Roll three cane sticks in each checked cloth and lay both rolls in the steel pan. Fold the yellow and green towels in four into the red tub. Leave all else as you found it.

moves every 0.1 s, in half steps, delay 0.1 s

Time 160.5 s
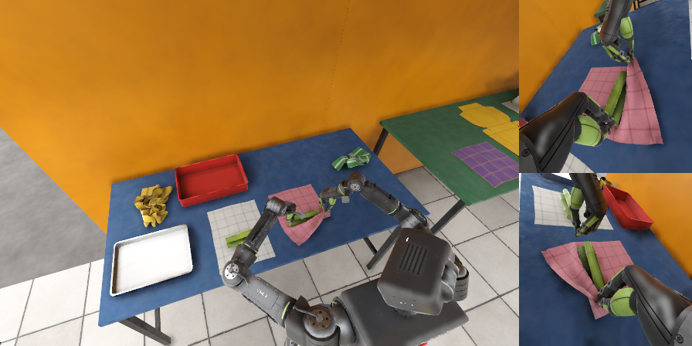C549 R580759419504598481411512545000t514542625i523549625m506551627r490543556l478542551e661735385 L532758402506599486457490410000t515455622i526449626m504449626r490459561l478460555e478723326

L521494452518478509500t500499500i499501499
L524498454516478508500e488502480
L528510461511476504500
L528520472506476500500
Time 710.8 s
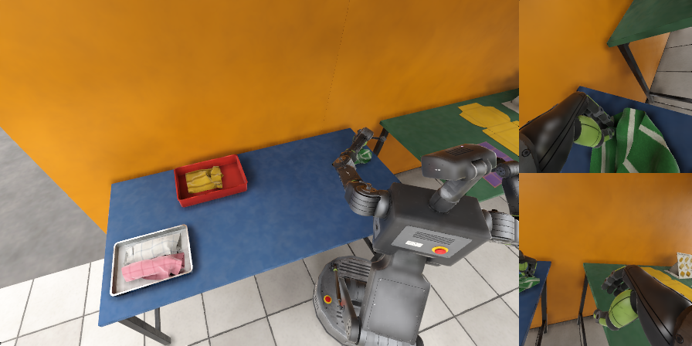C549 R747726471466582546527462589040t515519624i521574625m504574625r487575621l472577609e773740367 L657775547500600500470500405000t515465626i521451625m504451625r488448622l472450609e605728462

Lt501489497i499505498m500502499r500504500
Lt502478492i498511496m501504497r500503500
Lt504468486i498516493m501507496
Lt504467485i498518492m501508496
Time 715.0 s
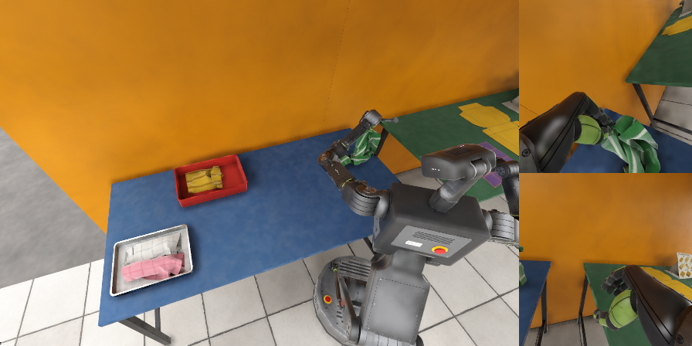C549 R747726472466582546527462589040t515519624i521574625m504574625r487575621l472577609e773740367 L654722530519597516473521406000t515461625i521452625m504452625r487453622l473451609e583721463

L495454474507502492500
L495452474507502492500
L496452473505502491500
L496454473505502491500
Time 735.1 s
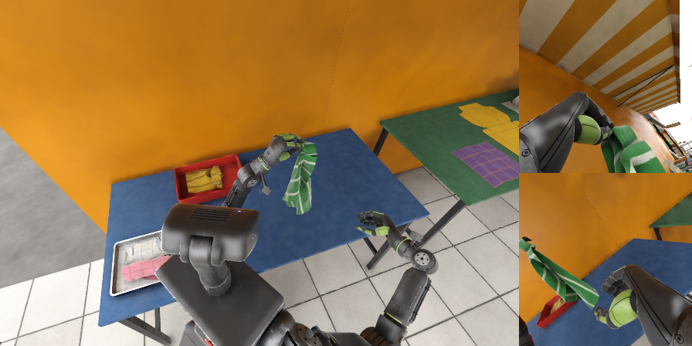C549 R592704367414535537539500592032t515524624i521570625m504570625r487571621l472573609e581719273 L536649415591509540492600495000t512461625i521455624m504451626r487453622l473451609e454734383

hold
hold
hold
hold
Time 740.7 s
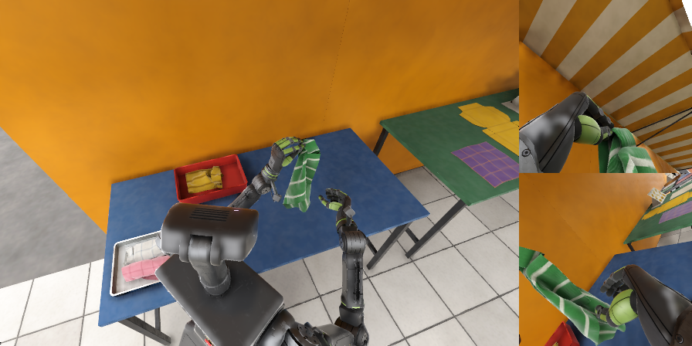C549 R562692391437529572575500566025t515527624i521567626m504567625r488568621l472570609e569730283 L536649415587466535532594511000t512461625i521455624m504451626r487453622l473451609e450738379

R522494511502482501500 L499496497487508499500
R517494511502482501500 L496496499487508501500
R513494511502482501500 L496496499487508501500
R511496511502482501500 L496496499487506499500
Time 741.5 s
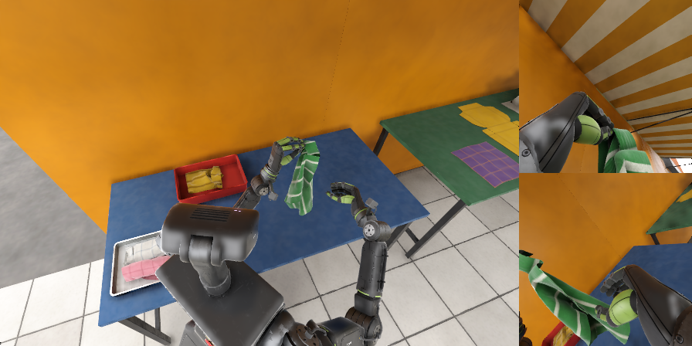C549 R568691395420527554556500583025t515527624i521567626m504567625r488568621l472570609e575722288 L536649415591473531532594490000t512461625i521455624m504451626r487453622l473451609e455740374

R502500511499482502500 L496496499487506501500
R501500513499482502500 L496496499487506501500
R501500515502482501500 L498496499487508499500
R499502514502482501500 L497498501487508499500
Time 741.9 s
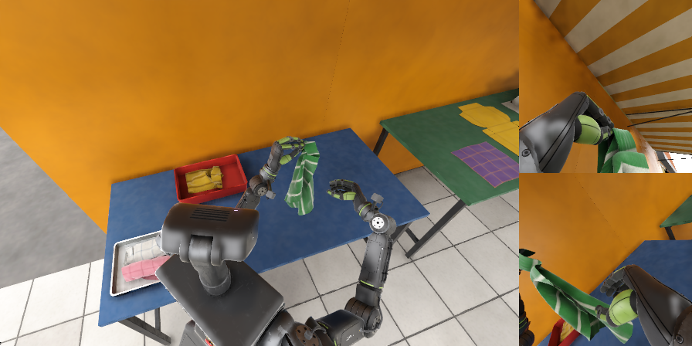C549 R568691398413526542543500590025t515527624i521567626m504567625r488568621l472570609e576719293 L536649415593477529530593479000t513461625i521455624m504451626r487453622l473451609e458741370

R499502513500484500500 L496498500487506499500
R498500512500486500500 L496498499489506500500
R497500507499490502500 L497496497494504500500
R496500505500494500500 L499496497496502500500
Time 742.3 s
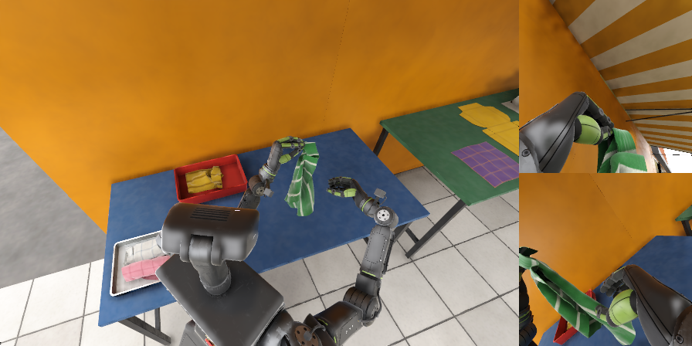C549 R568692401408525532533500595025t515527624i521567626m504567625r488568621l472570609e575715300 L536649415594479526529591469000t513461625i521454624m504451626r487453622l473451609e462741366

R496500500500496500500
hold
L496498499
hold
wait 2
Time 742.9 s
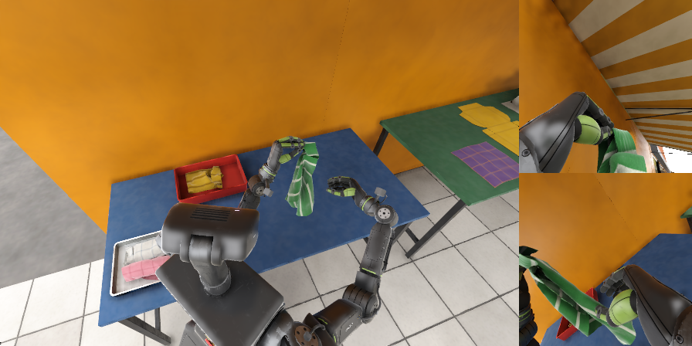C549 R568692401408524529530500595025t515527624i521567626m504567625r488568621l472570609e575714302 L536649415594480526528590468000t513461625i521454624m504451626r487453622l473451609e463741365

hold
hold
hold
hold
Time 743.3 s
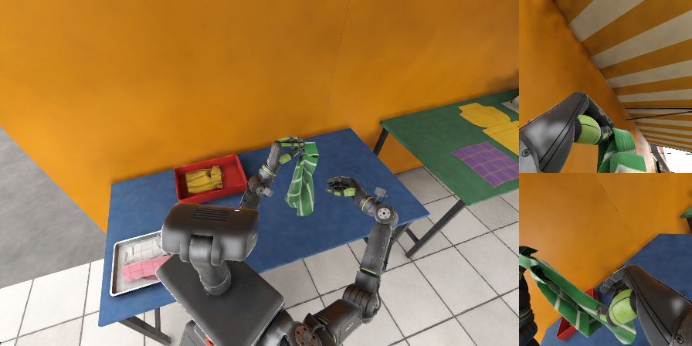C549 R568692401408524529530500595025t515527624i521567626m504567625r488568621l472570609e575714302 L536649415594480526528590468000t513461625i521454624m504451626r487453622l473451609e463741365

R496494494500504500500t500504500i500496500m500496501r500496500l500495500
R494492489501508498500
R490488481499512497500t500501500i500498500m500499500
R485484477498516499500t500507499i500496499m500499499
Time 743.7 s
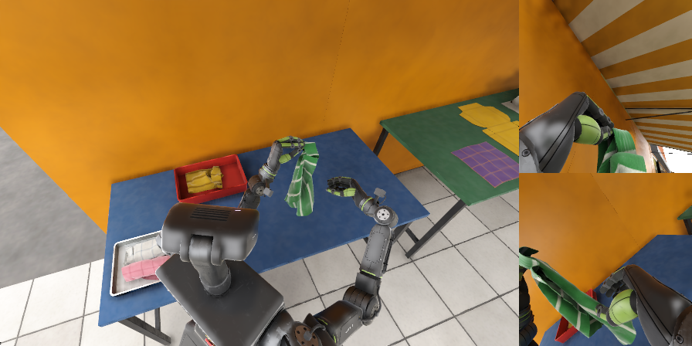C549 R567692400409525533534500594019t515530624i521564626m504564626r488564621l472566609e576716298 L536649415594480526528590468000t513461625i521454624m504451626r487453622l473451609e463741365

R483482476501520498500t500499500i500499500m500499500
R481484478499520497500t500505499i500496499m500497500
R481486478499522497500t501509497i500495498m500496499
R480486479499522497500t500499500i500501500m500499500
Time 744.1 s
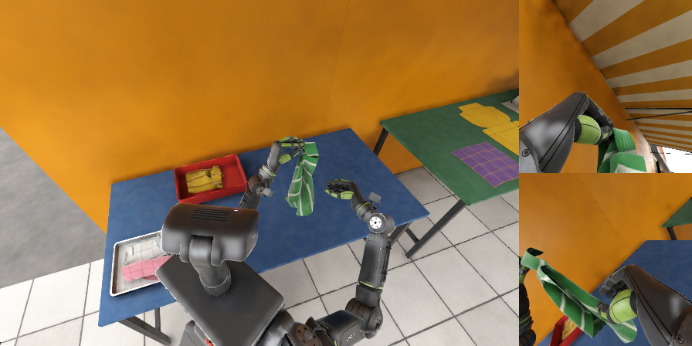C549 R565689396414527544546500589016t515532624i521562625m504563625r488564621l472565609e576719292 L536649415594480526528590468000t513461625i521454624m504451626r487453622l473451609e463741365

R477488482499524497500m500501500
R478490485499524497500
R476494489499524497500
R475498492496524499500
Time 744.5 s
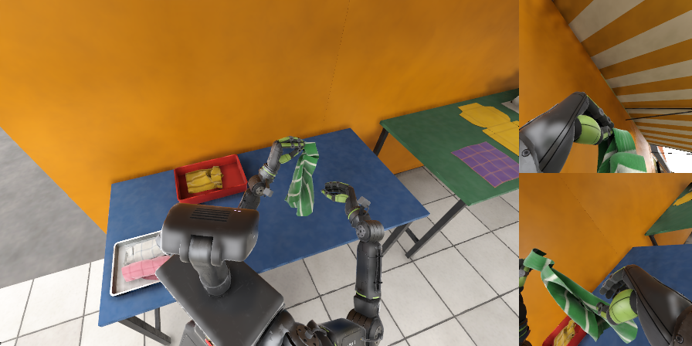C549 R561687393424529559561500579016t515532624i521562625m504563625r488564621l472565609e576722286 L536649415594480526528590468000t513461625i521454624m504451626r487453622l473451609e463741365

R474498494496524499500
R475500499497524497500
R475502503497524497500
R476502506497524497500
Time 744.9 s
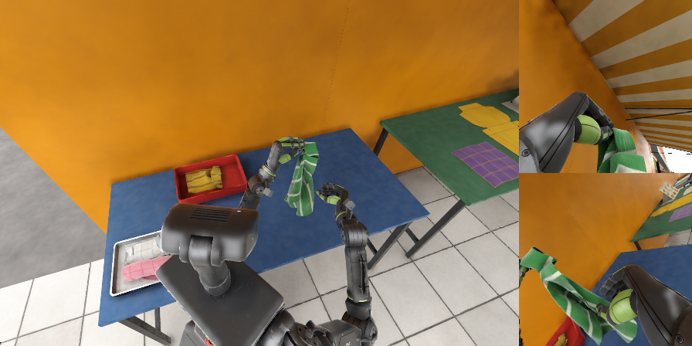C549 R556687393437531571575500566017t515531624i521563625m504563625r488564621l472565609e573726287 L536649415594480526528590468000t513461625i521454624m504451626r487453622l473451609e463741365

R477504508496522499500
R477504508496518499500e479508526
R480504514499510497500e486504520
R485504518e489502517
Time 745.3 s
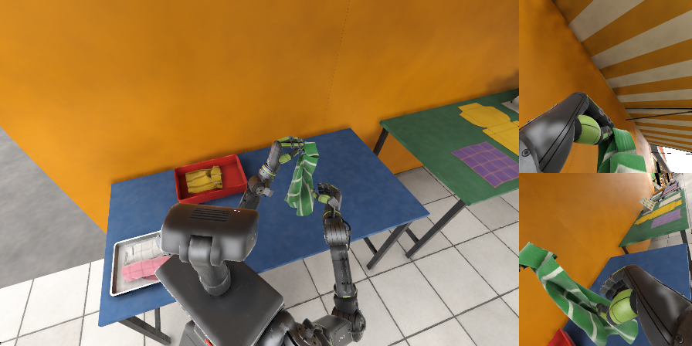C549 R552688395451534580585500553017t515531624i521563625m504563625r488564621l472565609e566729293 L536649415594480526528590468000t513461625i521454624m504451626r487453622l473451609e463741365

R488506519500500500500e490502513
R490504515
R492504510
R493502506
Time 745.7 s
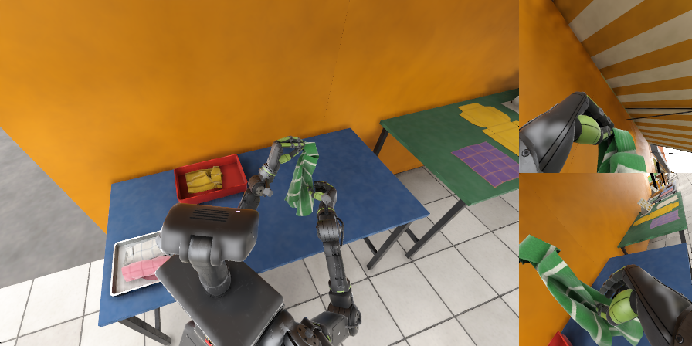C549 R550690399451534580585500552017t515531624i521563625m504563625r488564621l472565609e565729296 L536649415594480526528590468000t513461625i521454624m504451626r487453622l473451609e463741365

hold
R498498499
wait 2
R496498500
R493498502
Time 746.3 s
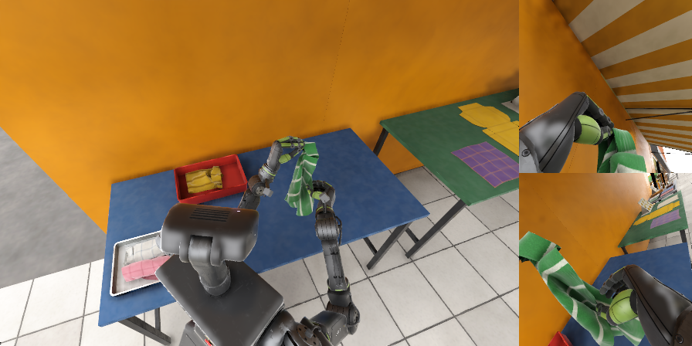C549 R549690400451534580585500552017t515531624i521563625m504563625r488564621l472565609e564729296 L536649415594480526528590468000t513461625i521454624m504451626r487453622l473451609e463741365

R492500505e502496505
R488500508e509490505
R488500508e510488506
R490498509e509490505
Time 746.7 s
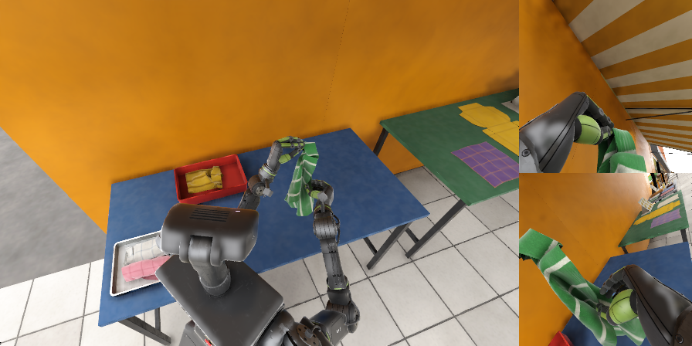C549 R548691402451534580585500552017t515531624i521563625m504563625r488564621l472565609e564728297 L536649415594480526528590468000t513461625i521454624m504451626r487453622l473451609e463741365

R490500509500500500500e502494507
R490500509e496496509
R489502511e499494508
R491502512e506490507
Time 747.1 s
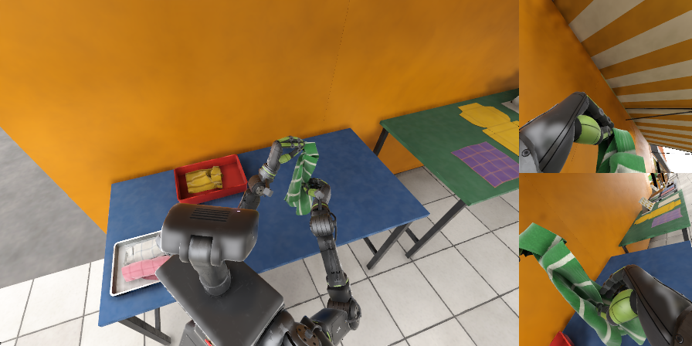C549 R546691404451534580585500552017t515531624i521563625m504563625r488564621l472565609e565727299 L536649415594480526528590468000t513461625i521454624m504451626r487453622l473451609e463741365

R493502508e511488504
R495502507e510490502
R496500505e505494504 L499496497
R497498503
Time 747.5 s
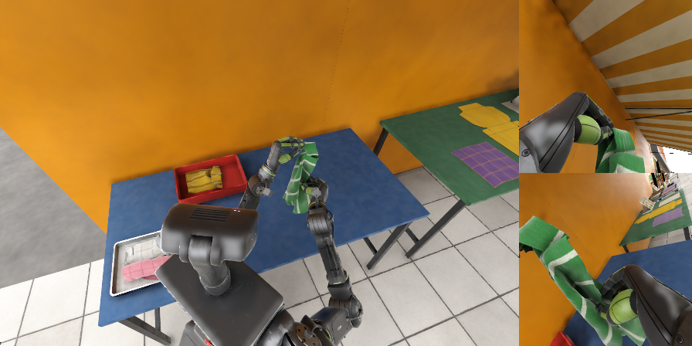C549 R544692406451534580585500552017t515531624i521563625m504563625r488564621l472565609e567725300 L536649415594480526528590468000t513461625i521454624m504451626r487453622l473451609e463741365

hold
hold
hold
hold
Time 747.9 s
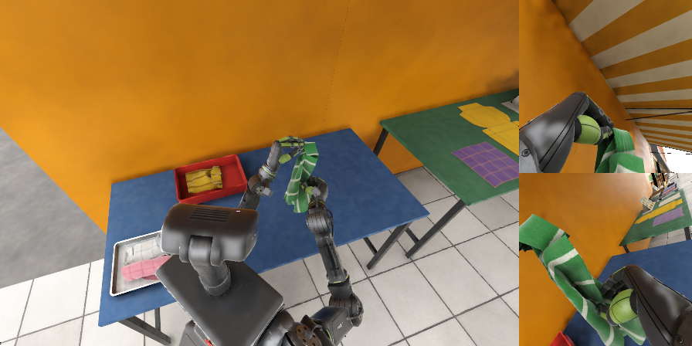C549 R544692407451534580585500552017t515531624i521563625m504563625r488564621l472565609e567725300 L536649415594480526528590468000t513461625i521454624m504451626r487453622l473451609e463741365

hold
hold
hold
hold
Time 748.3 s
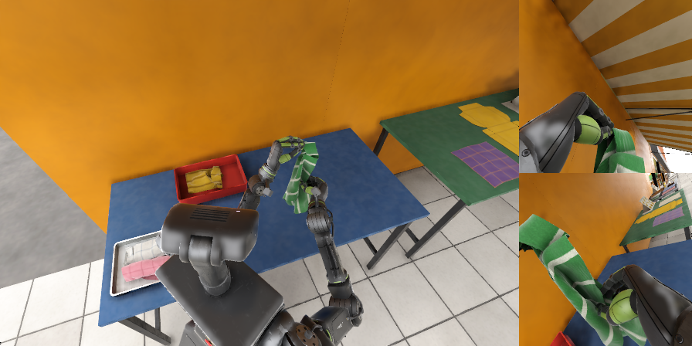C549 R544692407451534580585500552017t515531624i521563625m504563625r488564621l472565609e567725300 L536649415594480526528590468000t513461625i521454624m504451626r487453622l473451609e463741365

hold
hold
hold
hold
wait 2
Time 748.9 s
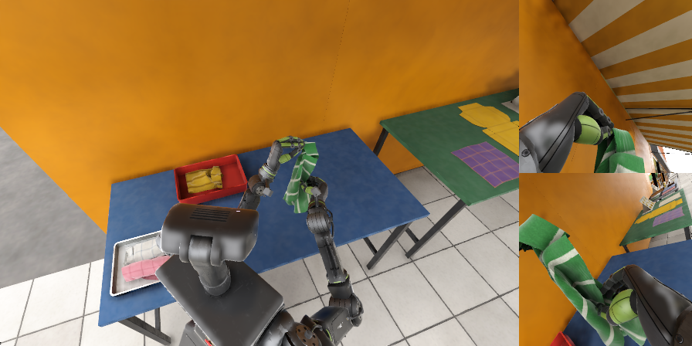C549 R544692407451534580585500552017t515531624i521563625m504563625r488564621l472565609e567725300 L536649415594480526528590468000t513461625i521454624m504451626r487453622l473451609e463741365

hold
hold
R499498497500494500500
R500498500500488500500
R504498500500484500500
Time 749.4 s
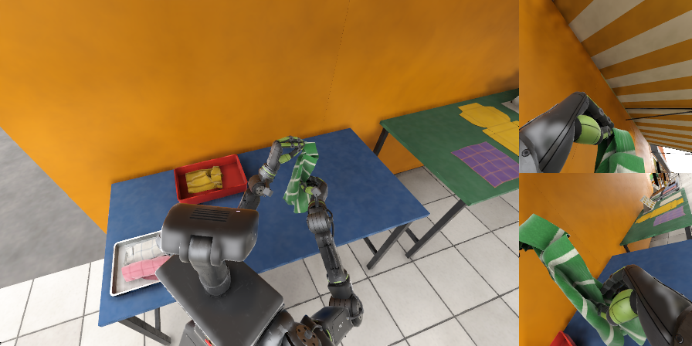C549 R544692407449534579584500555017t515531624i521563625m504563625r488564621l472565609e568724299 L536649415594480526528590468000t513461625i521454624m504451626r487453622l473451609e463741365

R504498500500478500500
R504496500500476500500
R506496500500476500500
R504496501501474498500
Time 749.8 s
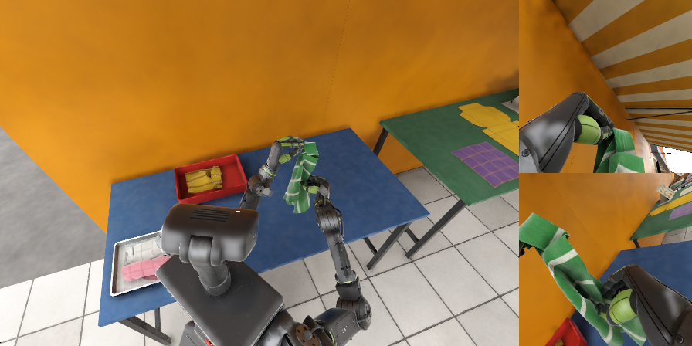C549 R545692407438534571575500566017t515531624i521563625m504563625r488564621l472565609e572721297 L536649415594480526528590468000t513461625i521454624m504451626r487453622l473451609e463741365

R502496501503474499500
R502498501502476501500
R504498501500476500500
R504496501500476500500
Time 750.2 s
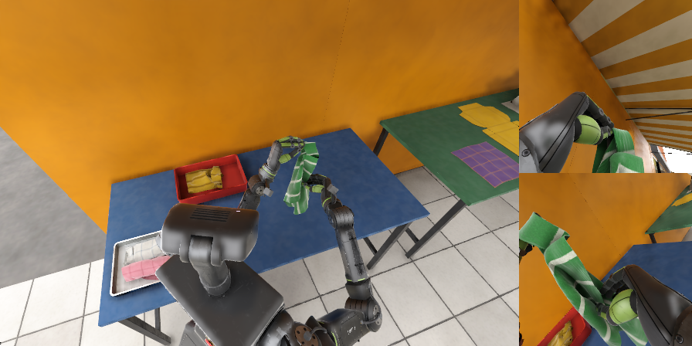C549 R545692407426534558562500579017t515531624i521563625m504563625r488564621l472565609e577716296 L536649415594480526528590468000t513461625i521454624m504451626r487453622l473451609e463741365

R502496501500476500500e515472506
R502498501500478500500
R502496501500482500500
R498496499500486500500
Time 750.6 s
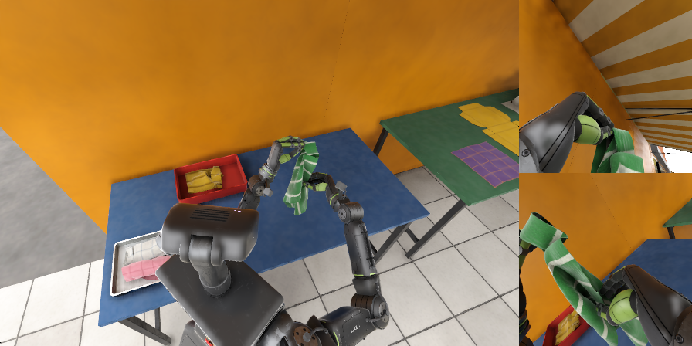C549 R546692408417534544547500588017t515531624i521563625m504563625r488564621l472565609e581710297 L536649415594480526528590468000t513461625i521454624m504451626r487453622l473451609e463741365

R498496499500490500500
hold
hold
hold
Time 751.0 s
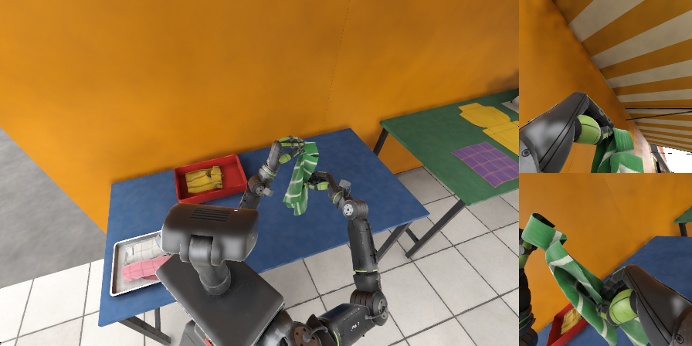C549 R546692408414534538540500592017t515531624i521563625m504563625r488564621l472565609e580709298 L536649415594480526528590468000t513461625i521454624m504451626r487453622l473451609e463741365

hold
hold
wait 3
R496496499503498508500
R496492499507496516500
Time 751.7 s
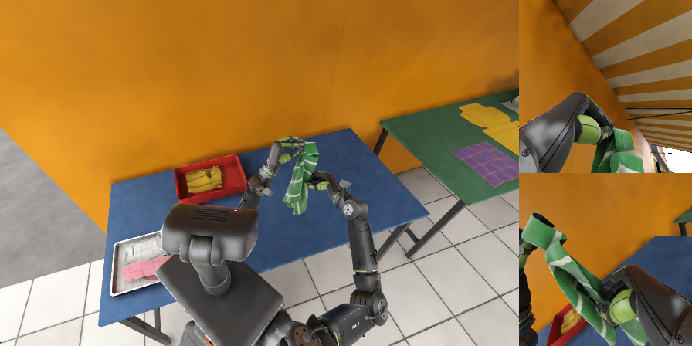C549 R546692408413532537540500592017t515531624i521563625m504563625r488564621l472565609e580710298 L536649415594480526528590468000t513461625i521454624m504451626r487453622l473451609e463741365

R496492499510496519500
R498492499509496521500
R496492500507494520500
R496492500508494518500
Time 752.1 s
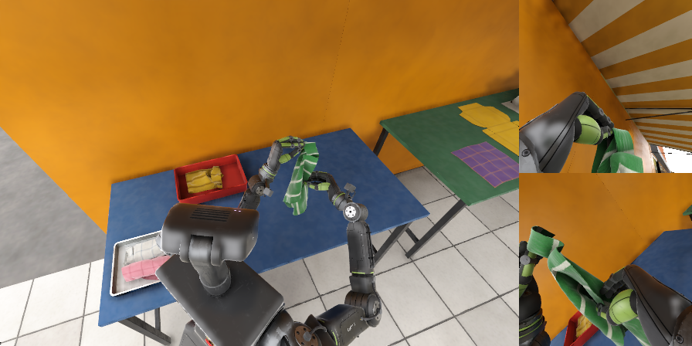C549 R546690408409518536537500593017t515531624i521563625m504563625r488564621l472565609e577714299 L536649415594480526528590468000t513461625i521454624m504451626r487453622l473451609e463741365

R496494499506498511500
hold
R499496497500500500500
hold
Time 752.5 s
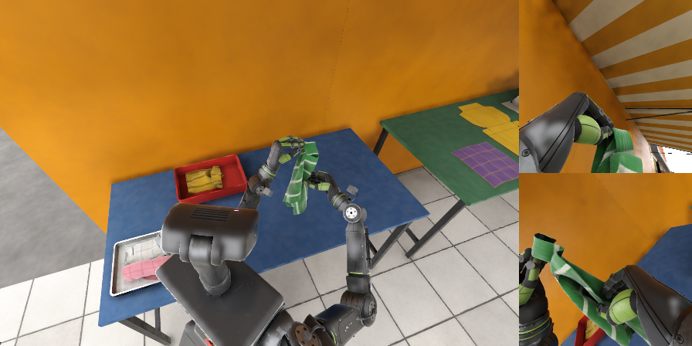C549 R545689408407511535535499594017t515531624i521563625m504563625r488564621l472565609e574717299 L536649415594480526528590468000t513461625i521454624m504451626r487453622l473451609e463741365

hold
hold
hold
hold
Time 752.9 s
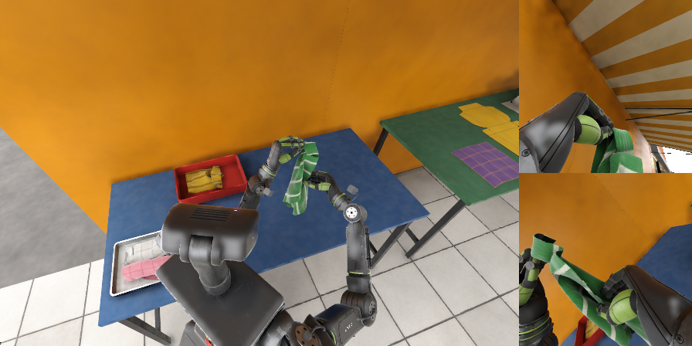C549 R545689408407511535535500594017t515531624i521563625m504563625r488564621l472565609e574717299 L536649415594480526528590468000t513461625i521454624m504451626r487453622l473451609e463741365

hold
R494498498t500504500i500496500m500496500r500496500l500494500
R491498496
R490498498i500495500m500495500r500496500l500494500
R491498496t500503500i500495500m500495500r500496500l500494500
Rt500503500i500495500m500495500r500496500l500494500
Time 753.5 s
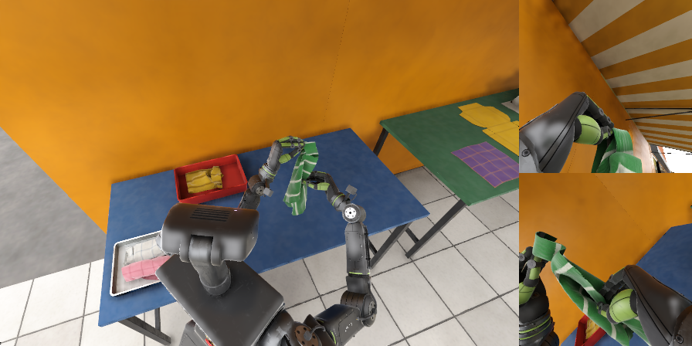C549 R544689408407511535535500594010t515534624i521559625m504559625r488560621l472560609e574717299 L536649415594480526528590468000t513461625i521454624m504451626r487453622l473451609e463741365

Ri500495500m500495500r500496500l500494500
R498498499t499503500i500495500m500495500r500495500l501494500
Rt499503500i500495500m500495500r500496500l501495500
Rt500503500i500494499m500495500r500495500
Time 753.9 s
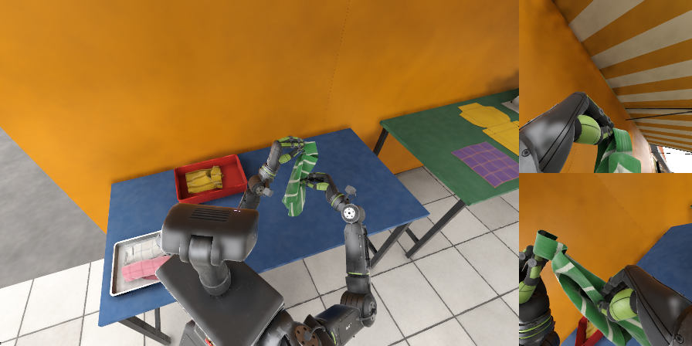C549 R543689408407511535535500594000t515537624i521553626m504552625r487554621l472552610e574717299 L536649415594480526528590468000t513461625i521454624m504451626r487453622l473451609e463741365

Rt500504500i500494498m500495500r500495500
R499498497t500505500r500495500
Rt500503499i500497499m500499499r500496500
Rt502515495i499491497m500496497
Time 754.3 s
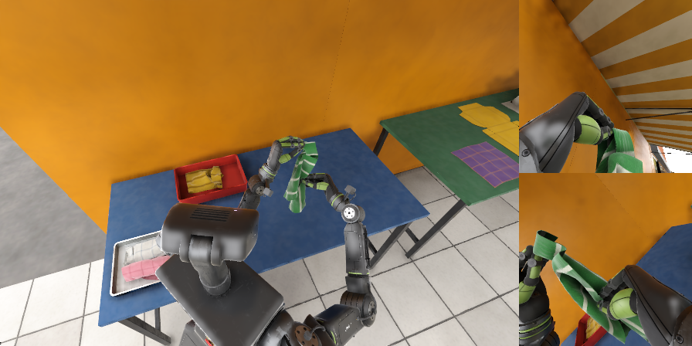C549 R543689408407511535535500594000t515537625i521551626m504549626r487549622l473549610e574717299 L536649415594480526528590468000t513461625i521454624m504451626r487453622l473451609e463741365

Rt503526489i498485494m501492496
Rt504534484i497481491m501490495
hold
Rt505531485
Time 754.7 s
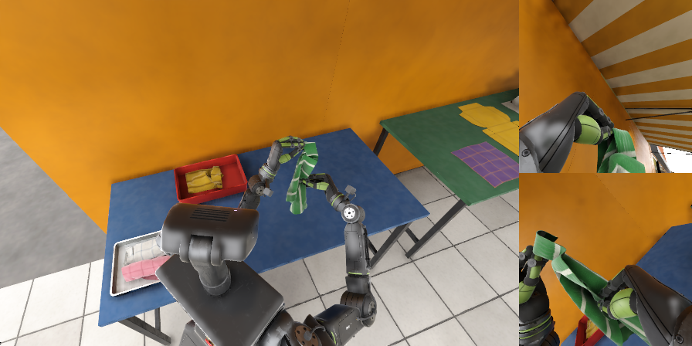C549 R543689408407511535535500594000t514540624i523549625m505548626r487547622l473549610e574717299 L536649415594480526528590468000t513461625i521454624m504451626r487453622l473451609e463741365

hold
hold
hold
hold
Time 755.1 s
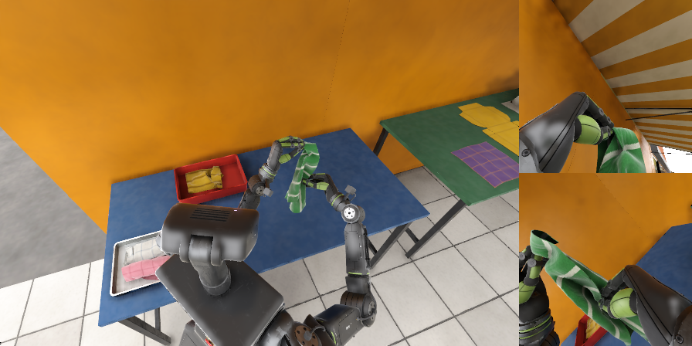C549 R543689408407511535535500594000t514541624i522549625m505548626r487547622l473549610e574717299 L536649415594480526528590468000t513461625i521454624m504451626r487453622l473451609e463741365

hold
hold
hold
hold
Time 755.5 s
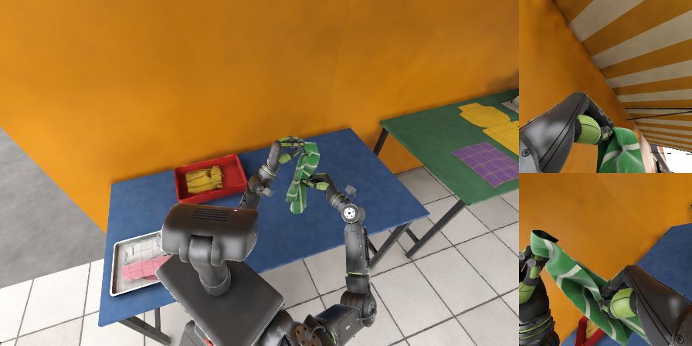C549 R543689408407511535535500594000t514541624i522549625m505548626r487547622l473549610e574717299 L536649415594480526528590468000t513461625i521454624m504451626r487453622l473451609e463741365

hold
hold
hold
hold
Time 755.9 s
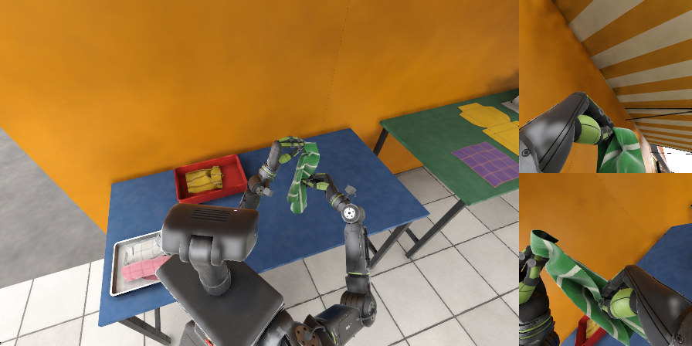C549 R543689408407511535535500594000t514541624i522549625m505548626r487547622l473549610e574717299 L536649415594480526528590468000t513461625i521454624m504451626r487453622l473451609e463741365

hold
hold
hold
hold
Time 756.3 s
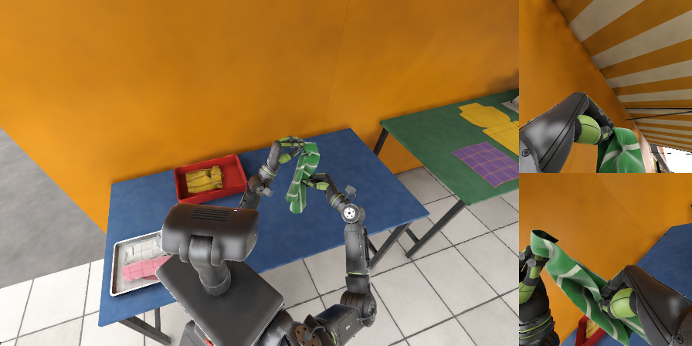C549 R543689408407511535535500594000t514541624i522549625m505548626r487547622l473549610e574717299 L536649415594480526528590468000t513461625i521454624m504451626r487453622l473451609e463741365

hold
hold
hold
hold
